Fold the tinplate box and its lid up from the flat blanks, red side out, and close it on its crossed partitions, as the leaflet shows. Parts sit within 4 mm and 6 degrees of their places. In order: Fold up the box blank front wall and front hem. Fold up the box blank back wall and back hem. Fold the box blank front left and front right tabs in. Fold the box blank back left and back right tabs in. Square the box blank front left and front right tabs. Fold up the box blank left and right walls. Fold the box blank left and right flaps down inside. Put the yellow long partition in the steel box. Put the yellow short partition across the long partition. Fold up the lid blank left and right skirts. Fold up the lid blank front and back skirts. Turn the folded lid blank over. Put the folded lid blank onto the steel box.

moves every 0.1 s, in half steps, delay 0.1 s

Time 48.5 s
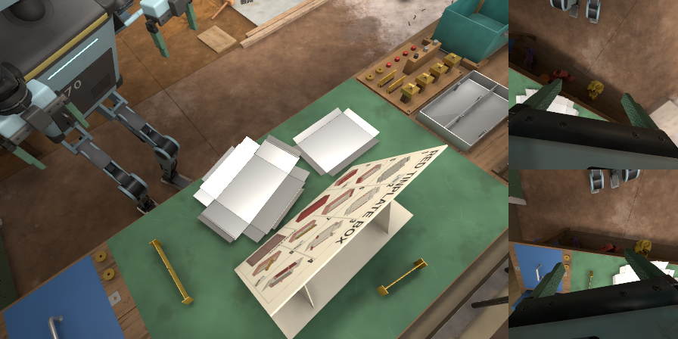C559 R388618343501600500551499586110e330583295 L440620423500600499552501586110e456582497

hold
R500494500e511516495 L500494500e507510495
R500480502e531534490 L498480500e516520486
R500464502e543538491 L500462500500500498500e518516480
R500452500500500498500e546530499 L500450500e515506478
R498448500e534506502 L500448500e510496479
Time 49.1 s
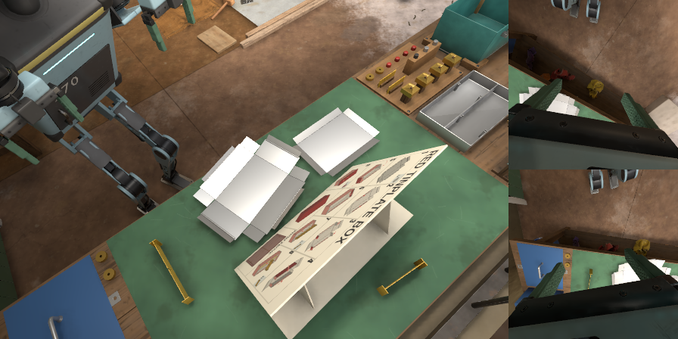C559 R388612343501600500551499586110e336588294 L440613424501600499552500586110e459584495

R500452500e515478506 L500454500e506490481
R500462500e503468506 L500462500e504492485
R500474500500500502500e498470504 L500474500e504498485
R502488500e494476501 L502488498500500502500e505506489
L502500498e503510492
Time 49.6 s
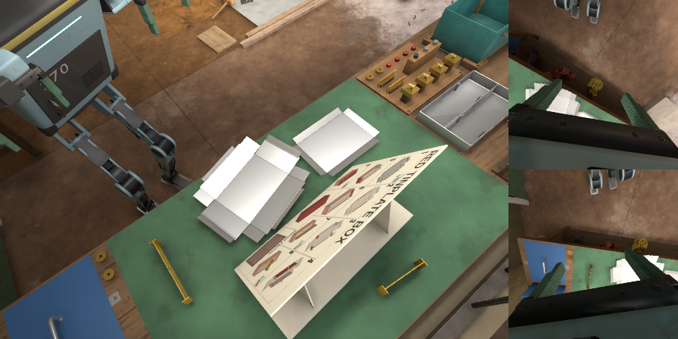C559 R387601343501600500552499586110e340584295 L440603423501600499551501586110e461583490

hold
hold
R500496500500500500500
hold
R500500500 B505499500
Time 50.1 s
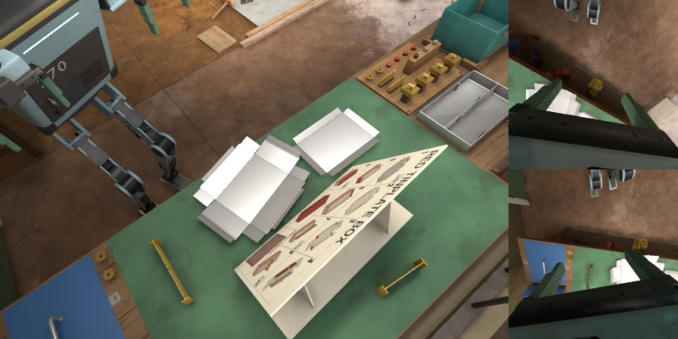C559 R388601343501600500552499586110e339583295 L440603423500600499551501586110e461584489

B516496500
B530493501
B543490501
B552488501
B557486502
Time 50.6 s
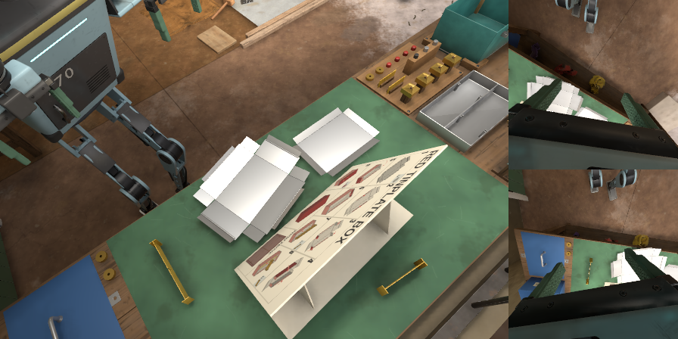C559 R398601333501600500551499586110e348583287 L451603414501600499551501586110e469584481

B557486502
B554487501
B547489501
R498498502 B537492501
B523495501
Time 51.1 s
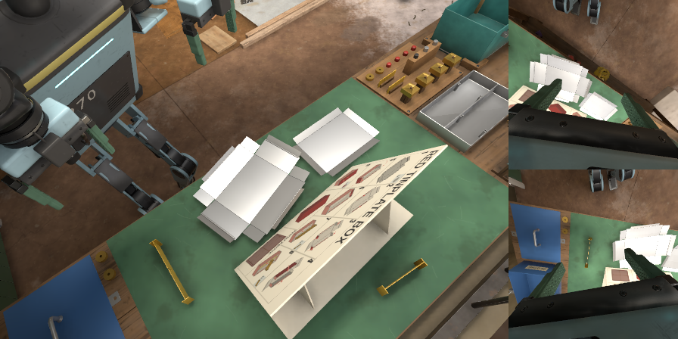C559 R422602310500600501551499586110e373583263 L474603392500600499551501586110e494584458

B509498500
hold
hold
hold
hold
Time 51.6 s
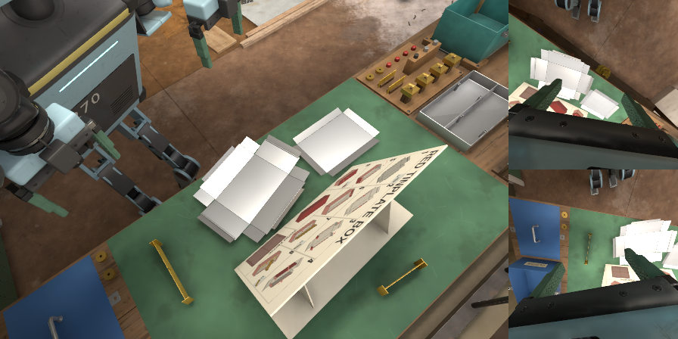C559 R423601310501600500551499586110e375583261 L475603391500600499551501586110e495584457

hold
hold
hold
R516538530506526497460e498484504 L511544473493502505460e500500514
R533578560509552495460e502482504 L524588445483504512460e501516522
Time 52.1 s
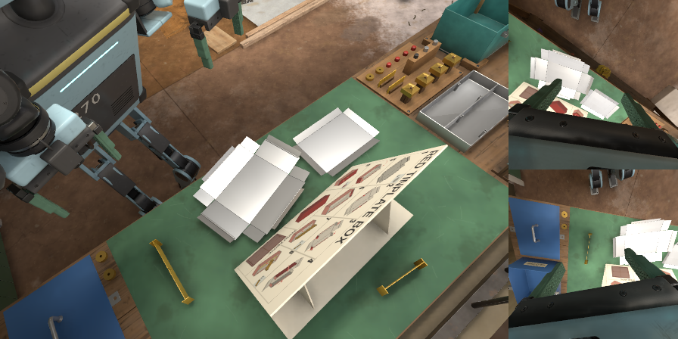C559 R424604312501600502557498582106e375582261 L476607388499600497551503586103e495584458

R539592572511562495460e521500506 L531606438480504515460e505548509
R539590572513564494460e537520510 L531606438479504513460e506562501
R537592572513564494460e544530513 L529606436479506513460e502536502
R537592572513562494462e552544516 L528604434479506513460e503578488
R537592574513562494500e554552518 L529604436479504513460
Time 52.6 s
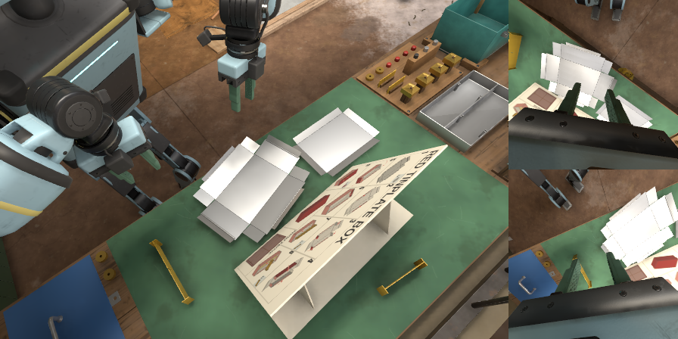C559 R435629331509599510592488536034e385587264 L484634371486597479553525581031e496598457

R539592574513564494500 L527608436480504515469
R539588574513564492500 L527602436477506513500
R537590572513562492500 L519608441479506513500
R537592572513562492500 L508612451479504513500
R538592568513562494500 L497608462481504510500
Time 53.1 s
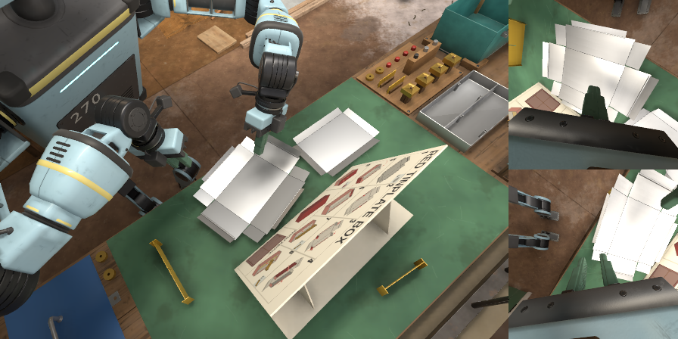C559 R445653350521597513596482478025e401602274 L489663355472589464552546572000e494620451

R542596547513562494500 L495570478487502506500
R543594523511558495500
R527562507507538495500
hold
R502502502 L500500500
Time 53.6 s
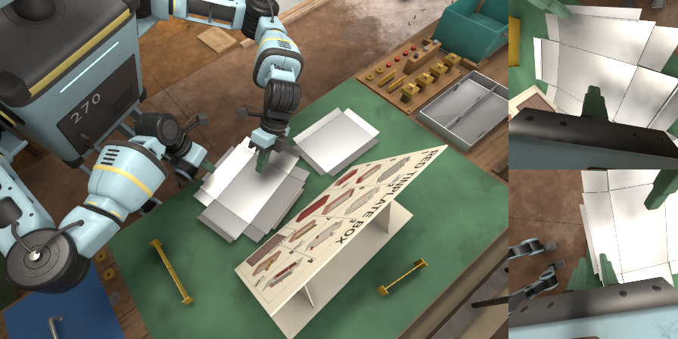C559 R453671356529595511579483441025e406616281 L489672353470586459552551569000e492625451

hold
hold
hold
L500522500
R500504498 L502544500
R501524494 L502546500e496514497
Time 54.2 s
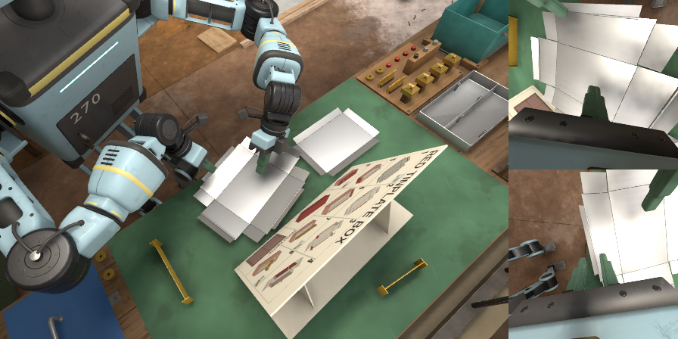C559 R453671356529595511579482441025e406616281 L489675353470586459552551569000e492626451

R505540489 L502532498
R510528487e494506497 L500526500
R516506484 L500532500
R520484483 L500534502
R520470485500502500495
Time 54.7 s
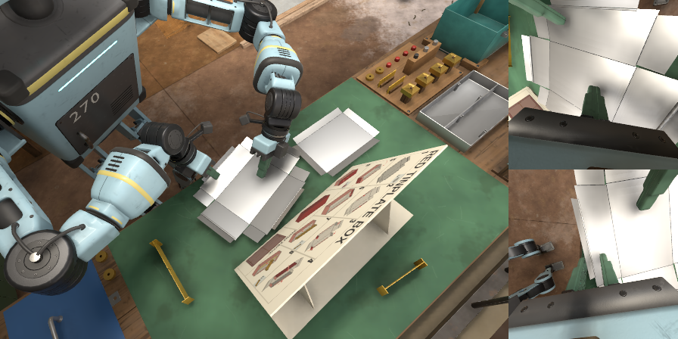C559 R455677354529595511579483442026e405618280 L489679352470585458552552568000e491628451

R530458480
R535456476500502498487
R543464469
R541474471500500502500
R522488485507500509500
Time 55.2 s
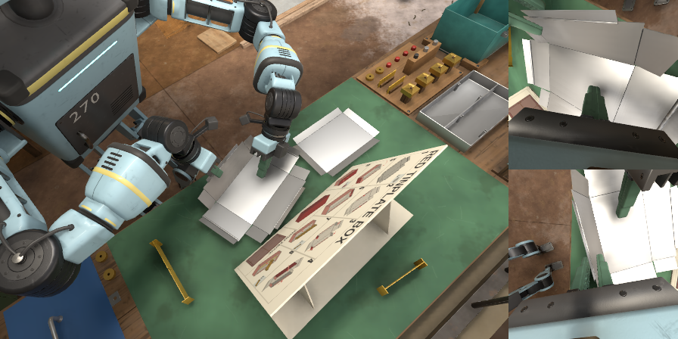C559 R461667349528595511579483441014e405612279 L489679352469585457552552568000e491628451

R502498500514502516486
R496500502510502513500
R504500498
hold
R504500498505504505500
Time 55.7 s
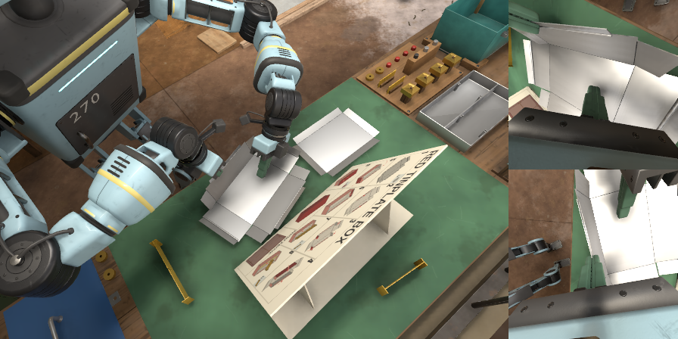C559 R461666349520596517581494441000e405612278 L489679352469585457552552568000e491628451

R504502498519504528500
R503502496536504550500
R503504496544504561500
R502504496546504563500
R502504496546504563500
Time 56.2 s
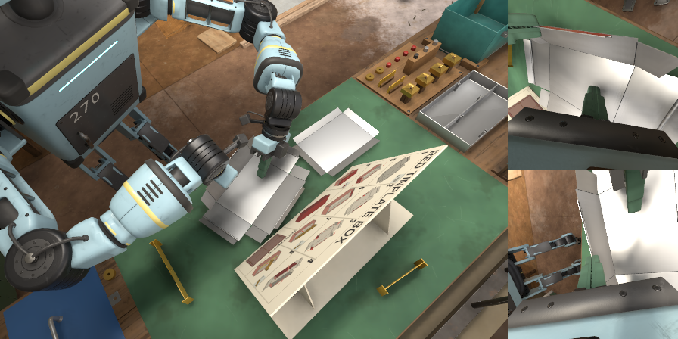C559 R462666349481587546573544447000e408618283 L489679352469585457552553568000e491628451

R502504496543504559511
R500504498527504537500
hold
R502502500500502502500
R505500495
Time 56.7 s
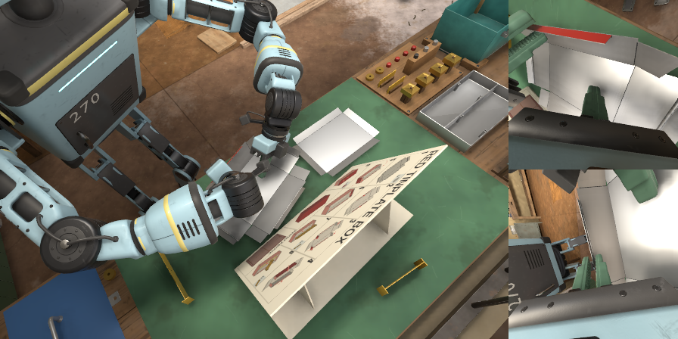C559 R462666349460567562556572458011e411624290 L489679352469585458552552568000e491628451

R511492489
R514484482498500496500
R509488489483500478500
R502496498467500458500
R498498502457500445500
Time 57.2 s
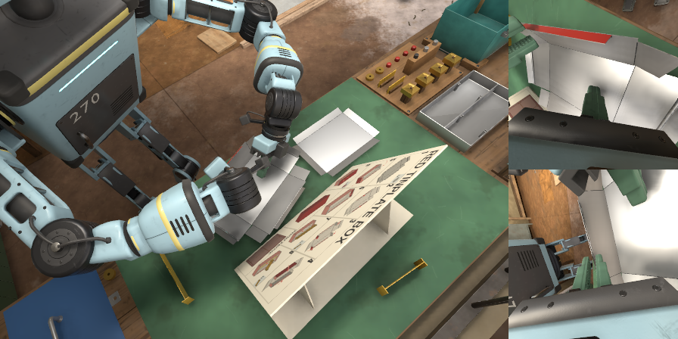C559 R463663347472580553566556450011e409619285 L489679352469585458552552568000e491628451

R498498504454500437500
R498500504452498433500
R497500506450498433500
R497498508450500432500e508450497
R497496508449500430500e531428521
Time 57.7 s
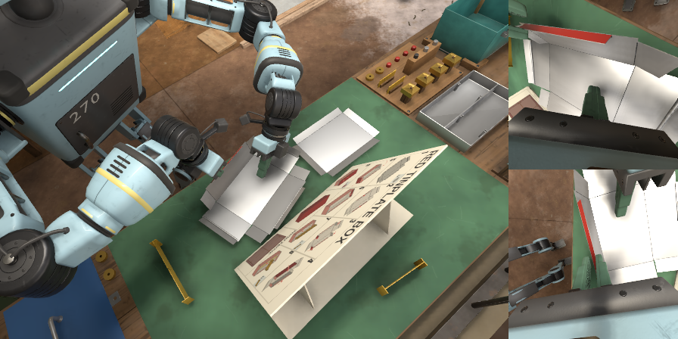C559 R461663349529595510579482441011e405607278 L489679352469585458552552568000e491628451

R499496506454500437500e545424539
R500496504475500463500
R504500500493500489500
hold
R504502498
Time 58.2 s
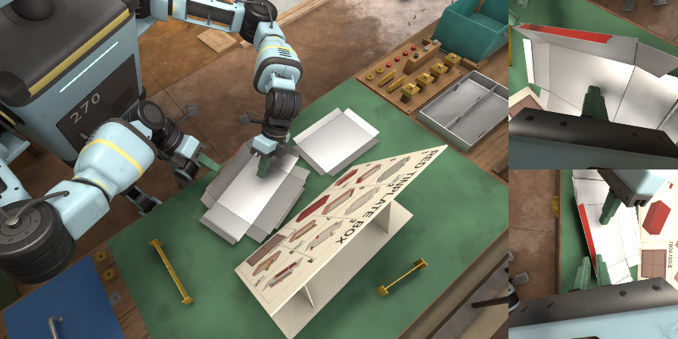C559 R460663350556583490568448449011e411597283 L489679352469585458552552568000e491628451

hold
hold
R506502497
Re500494500
hold
R504502500
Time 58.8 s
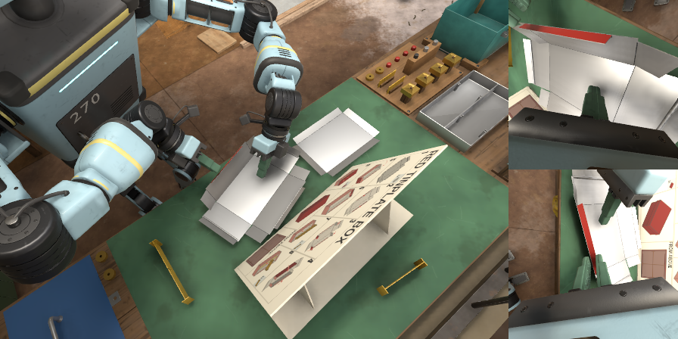C559 R461662350555583491568448449011e411597283 L489679352469585458552552568000e491628451

hold
hold
R502508496495496493500
R497514494488492483500
R499520492490494485500
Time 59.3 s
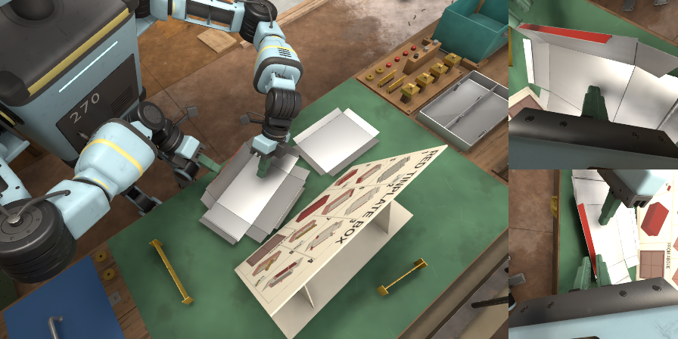C559 R460664350560579489567442453011e412598284 L489679352469585458552552568000e491628451

R507524491
R513524490
R513524490
R517532488
R520538485
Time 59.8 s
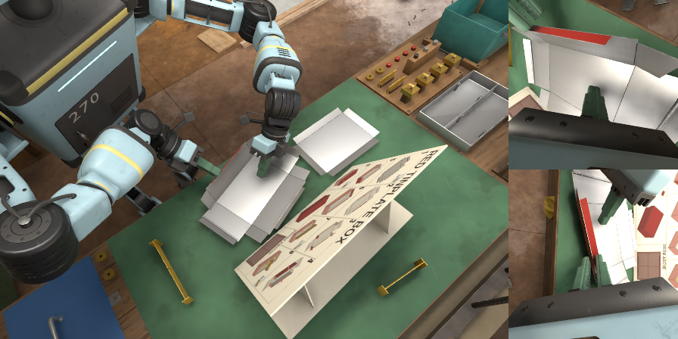C559 R461666349564576488564438455012e412601284 L489679352470585457552552568000e491628451

R522544483
R524548483e500514500
R519536488
R502512498503500508487
R498488504
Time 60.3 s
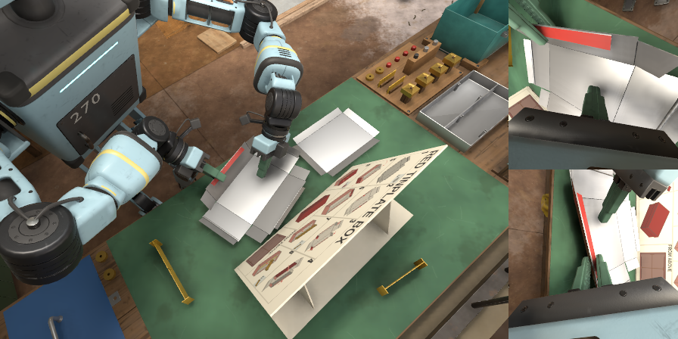C559 R463670347563577487565439455011e412602284 L489679352469585458551553568000e491628451

R498492502
R502496498500500498500
R507500495
R509502493
R509504493
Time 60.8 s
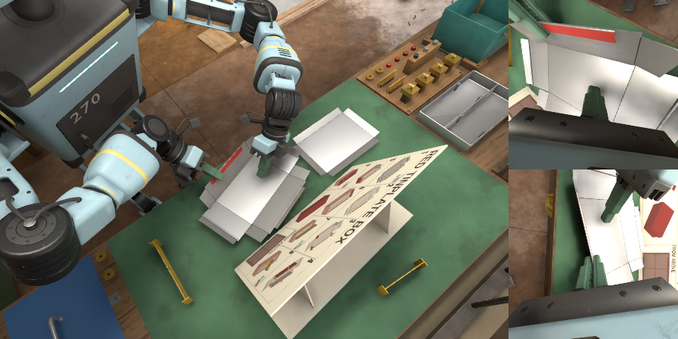C559 R462671348562578489567441454004e411602284 L489679352469585458552552568000e491628451

R511506493
R513506492
R513506492
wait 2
R513506492496500497507
hold
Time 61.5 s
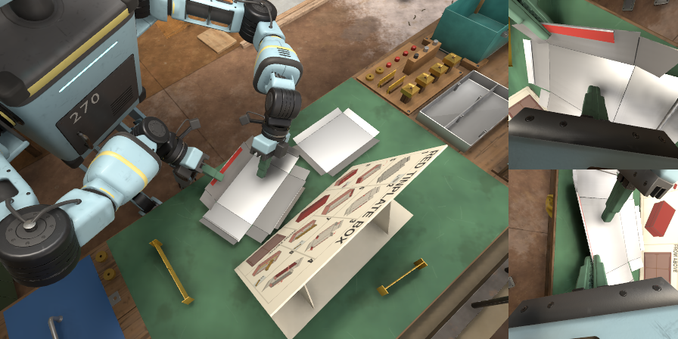C559 R462671348562578489566441454004e411602283 L489679352470585457552552568000e491628451

hold
R513506494498500498507
hold
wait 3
R508504497 L502512500504494500500
R500502500500502500500 L502492496
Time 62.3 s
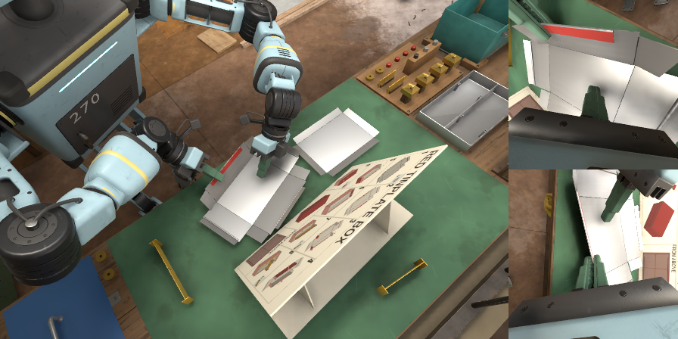C559 R462671347562577488566440455005e412603284 L489679352470585458551552568000e491628451

R485500510500516500500 L489488491502508500500
R468500520500530500500 L472492487500526500500
R459500527500540498500e537532556 L460498489500540500500
R459498529500544498500e545516569 L456500487500544500500
R468500522500536500500e540494564 L464500488500538500500
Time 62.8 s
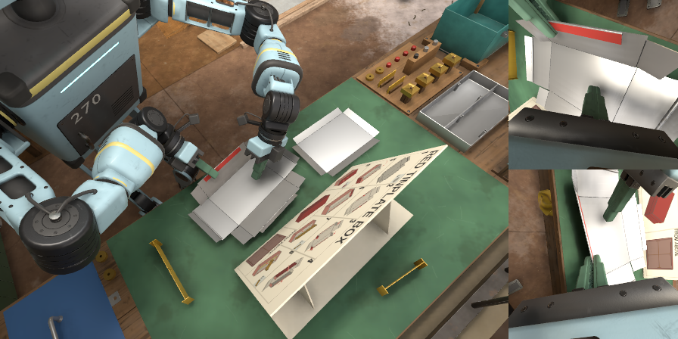C559 R457671351559578477556440443004e417607290 L484677350464586464561551560000e491628446

R479500513498524500500e528486545 L477504493500526500500
R491500505498512500500e515488524 L489512495500512500500
R496502502500504500500 L496524498
L500528500
L500532500
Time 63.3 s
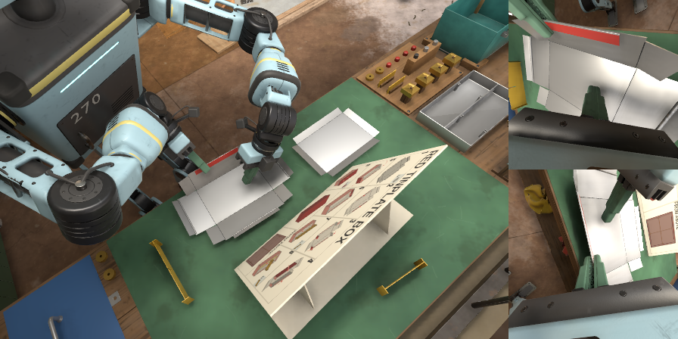C559 R452671354553578465543440432005e423605300 L479679348457586472572551546000e491629440

L500532502502500500500
hold
L500534502
hold
R502500498500500500500
hold
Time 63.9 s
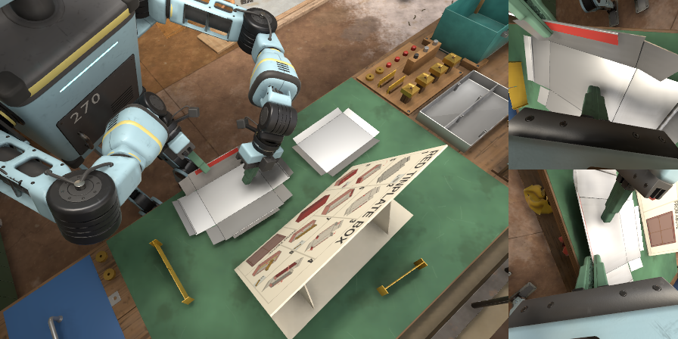C559 R452671354553577465543440432004e423605300 L479679348457585471572552546000e490629440

hold
hold
R502500498500500500500
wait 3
R502500498500500500512
R502502498
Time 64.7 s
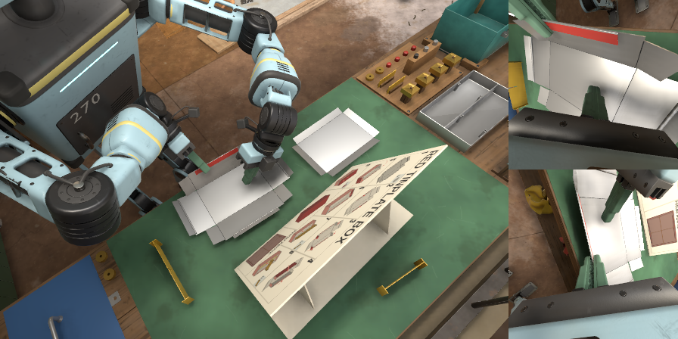C559 R452671354553578466543441432004e422605300 L479679348456585471572552546000e490629440

R504502498
R500478504e505478505
R493438511502500504500e507436509
R507436489513500510500e482434466
R534466450528500519500e440472404
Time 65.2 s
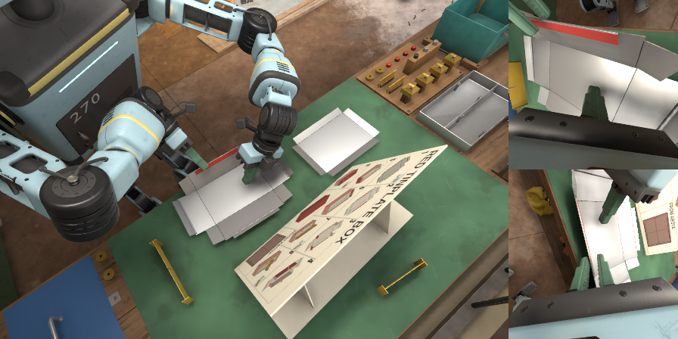C559 R451663356552579467544443431016e422596298 L479679348457585471572552546000e490629440

R553496417537500526500e416506383
R558512409540500527509
R558518412541500525500
R556520413541500525500
R556522413539500526500
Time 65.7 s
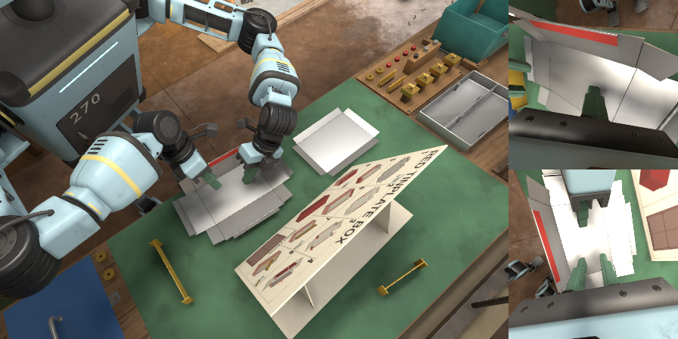C559 R464663335531595498553481417025e401600274 L479679348457585471572552546000e490629440

R556522415539500526500
R553532419535500520500
R548550426526500515500
R532558450515498508500
R514554482504498503500
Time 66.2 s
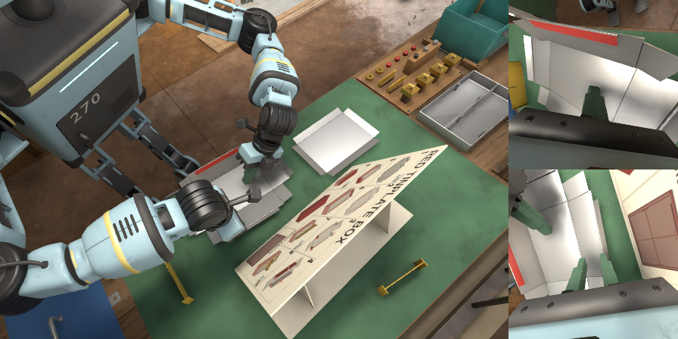C559 R477670315514596526553515416025e398608272 L479679348457585471572552546000e490629440

R499536506
R492514515
R492492515
R492476517500500500494
R489464525
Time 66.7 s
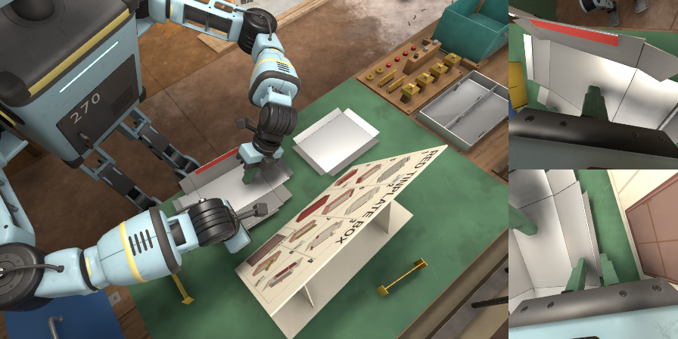C559 R477676315513595527553516417024e398611273 L479679348456585471572552546000e491629440

R484460534502498502491
R480464539
R479472541e500476496
R487484526496498497500e500478496
R502494504484498488486e500484498
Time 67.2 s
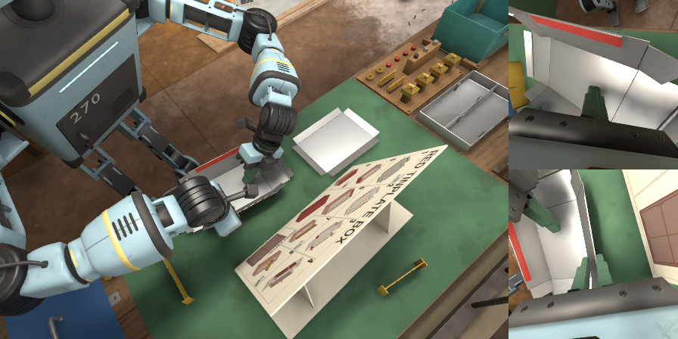C559 R472667322513595527553516417014e398607272 L479679348456585471572552546000e490629440

R509500495482500488500
hold
R504502498482498488500
R502502498456496473500
R502502500439496463500
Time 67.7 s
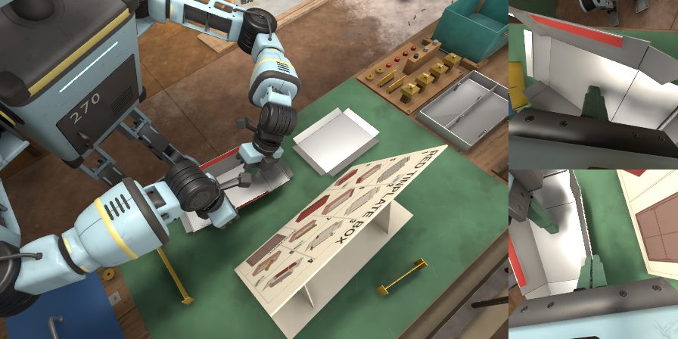C559 R473666322522597513552500415001e398603271 L479679348456585471572552546000e490629440

R502502500437496459500
R502504498437496459500
R500504498435496459510
R500504498452498469500
R502502500480498486500
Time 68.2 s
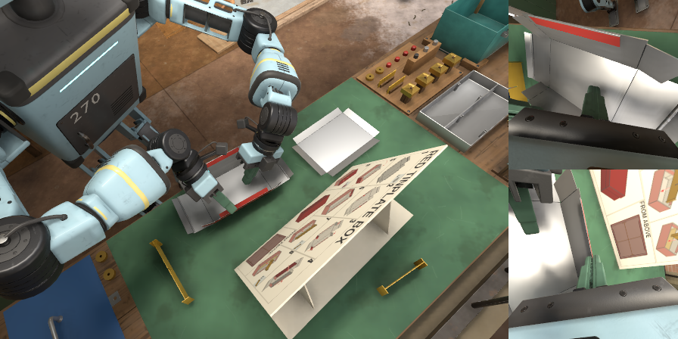C559 R472666322557571458539432438011e410601281 L479679348456585471572552545000e490629440

R498496502
R489486507
R489488505520500514500
R500498496548500534500e454480455
R509502489568500546500
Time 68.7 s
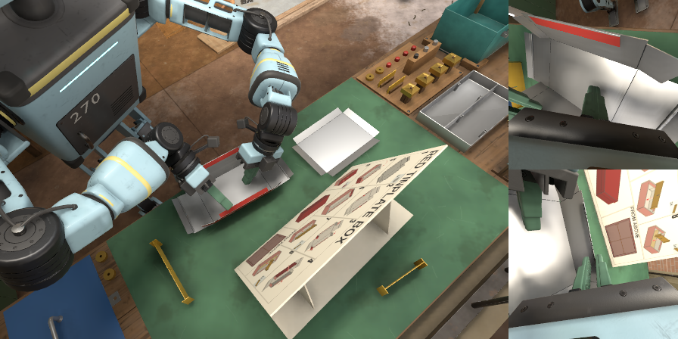C559 R470664324554575462542437435011e406599278 L479679348456585471572552545000e490629440

R511500489574500548500e446512456
R511500491574500548500e460542471
R511500491574502548500e480548488
R511500491574502546500e496548502
R511500491569500542500
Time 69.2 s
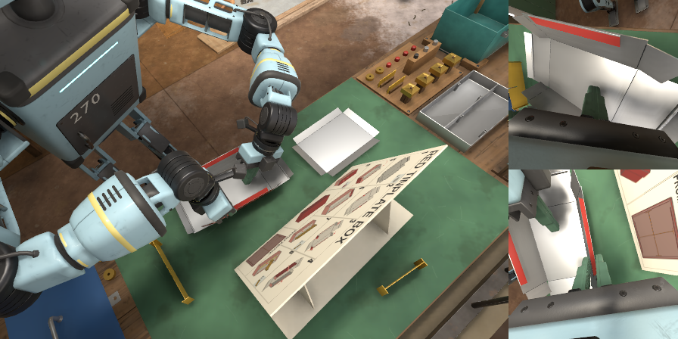C559 R472663322519597517554504416011e397605271 L479679348457585471572552545000e490629440

R507502495561500539500
R506502497537500524500
hold
R502502500502500500500
R502502500
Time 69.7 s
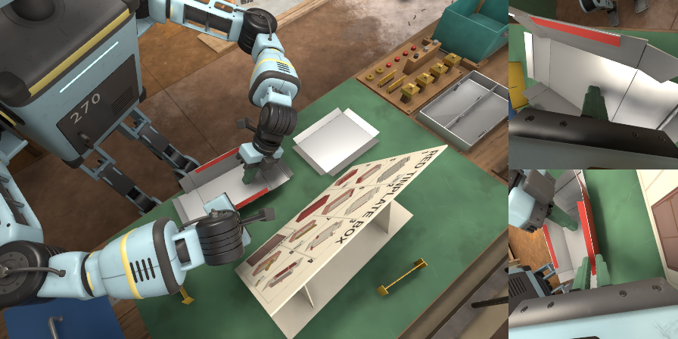C559 R473663320495583556546552428011e401614275 L479679348456585471572552545000e490629440

hold
R502506500504504503500
R500510502509508507500
R498520504
R499524506
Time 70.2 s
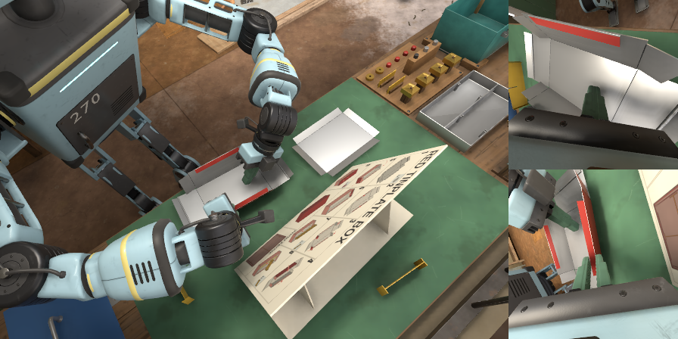C559 R473664321495580559542556428011e400615275 L479679348456585471572552545000e490629440

R497528508
R493536513
R492544515
R492548517
R492546515
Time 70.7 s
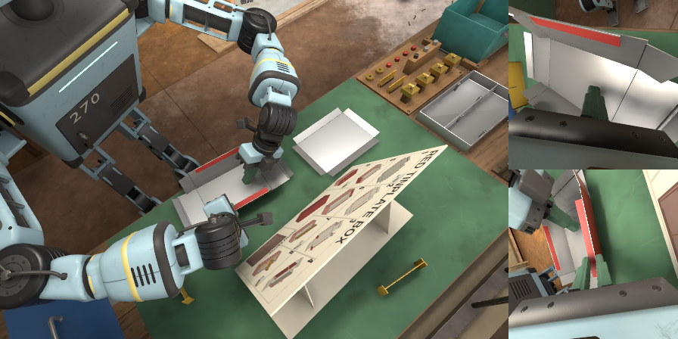C559 R472666322496580560542556429012e400617275 L479679348457585471572552545000e490629440

R491540513
R500508502
R503490496500500500493
R505488495500500500493
R503492496500500500493
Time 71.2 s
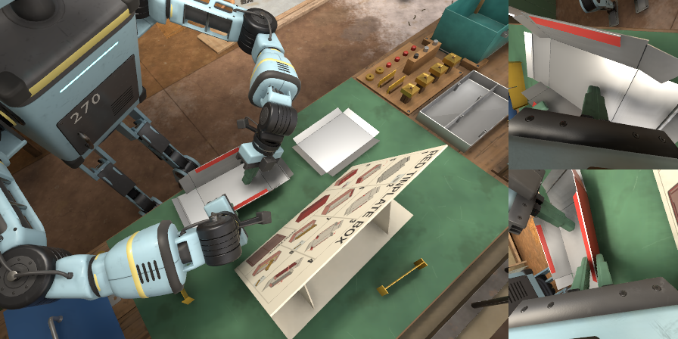C559 R471670324496580559542555428013e399618275 L479679348456585471572552545000e490629440

R502498498
R500502498
R500506500
R500508502
R498510502
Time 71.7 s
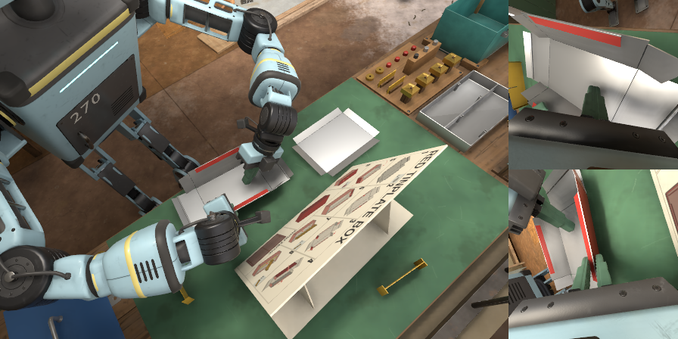C559 R471670324497581558543554427012e399618275 L479679348456585471572552546000e490629440

R498510504
R498512504
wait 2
R498512504507500507509
R498514504511500509500
R499518506
R499518506502500504507
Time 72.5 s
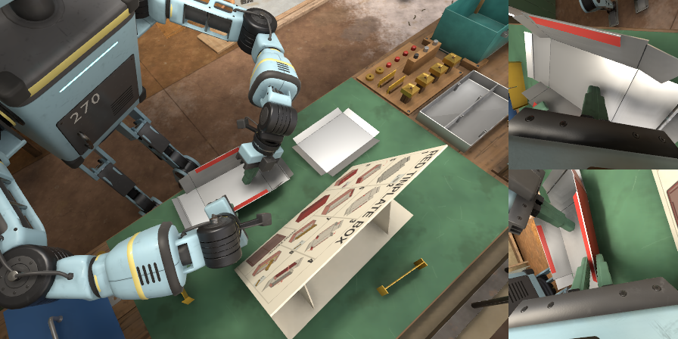C559 R471670324495579561541558430013e399619276 L479679348456585471572552545000e490629440

R502504498
R507488491502500502490
R507486491
R503490494502498502494
R502496496502498502494
